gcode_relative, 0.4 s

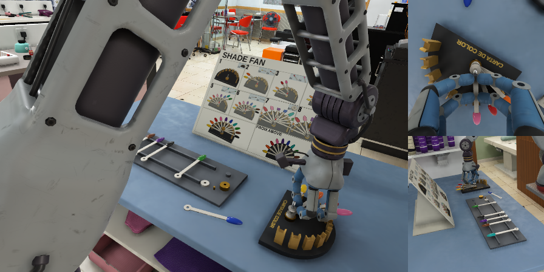R 758 -195 38, 0 0 -100, 86 50 0, 3, tips 18 -10 130, 18 10 131, -18 10 130, -18 -10 131. Base. Camera 267 -215 437, 76 45 -48, 54 -84 6

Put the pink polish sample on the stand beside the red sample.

G91 G1 X0.2 Y-0.1 Z-8.3 A0.0 B0.0 C0.0 S0.0
